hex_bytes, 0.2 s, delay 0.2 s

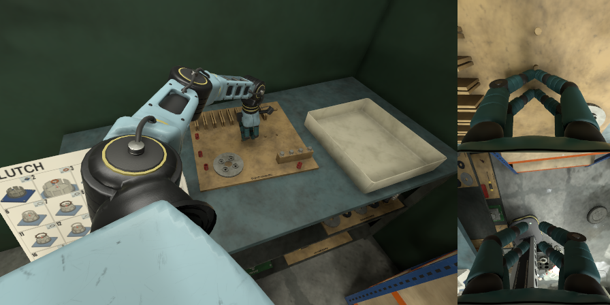R 460 367 -100, 0 100 0, 25 0 -97, 15, tips 19 -16 131, 19 15 131, -19 16 131, -19 -16 131. L 77 610 624, 1 100 0, 24 0 -97, 0, tips 18 7 130, 19 -4 130, -19 -5 130, -19 7 130. Base. Head 58 49. Camera 640, 0 75 66, 100 0 0

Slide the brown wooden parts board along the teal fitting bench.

7FF7FA7FF800800800DE38008008008008008008008008008008008007FC7F47F6800800800F848028C783880071484D80071A84C8008EA84C800800800800800
